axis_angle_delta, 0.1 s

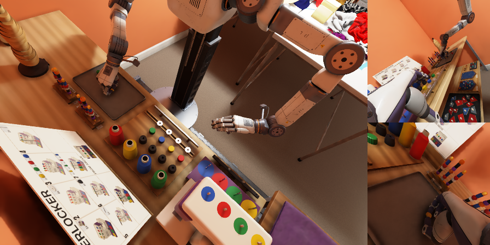R 472 -87 764, 0 0 -100, 95 31 0, 2, tips 18 34 106, 18 58 108, 7 44 68, -10 41 61, -21 40 55. L 260 428 849, 34 -43 -84, -51 66 -54, 96, tips 15 12 123, 21 -106 124, 4 -106 125, -13 -107 122, -28 -104 102. Base. Camera 790 448 1550, -50 -19 -85, -65 73 22

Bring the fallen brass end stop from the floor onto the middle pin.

right position: 0.0 0.0 -0.3; rotation: -0.95 0.30 -0.09 0.1; gripper: 0.0; thumb: 0.0 0.1 -0.1; index: 0.0 -0.2 -0.1; middle: 0.0 0.0 0.0; ring: 0.0 0.0 0.0; little: 0.0 0.0 0.0
left position: 0.0 0.0 0.0
base: 0.0 0.0 0.0
